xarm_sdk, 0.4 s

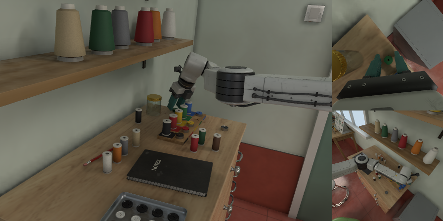R 592 -698 875, 14 -40 -91, -94 -35 1, 39. Base. Camera 975 344 1281, -29 -88 -36, -96 29 7
arm.set_servo_cartesian([592.2, -698.4, 875.2, 179.6, -25.1, -69.2])
arm.set_gripper_position(354)
base.move(0.0, 0.0, 0.0)

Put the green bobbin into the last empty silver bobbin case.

arm.set_servo_cartesian([592.6, -698.6, 871.3, 179.6, -25.1, -69.2])
arm.set_gripper_position(191)
base.move(0.0, 0.1, 0.0)
